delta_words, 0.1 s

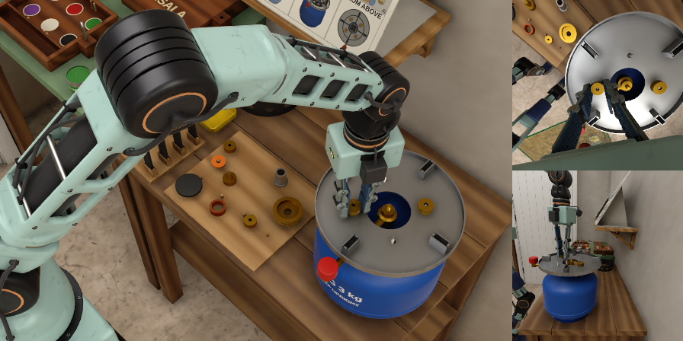R 137 975 609, 0 100 0, 97 0 26, 24. Camera 1214, -2 82 57, 100 2 0

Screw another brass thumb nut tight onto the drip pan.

R cw 29 close 24
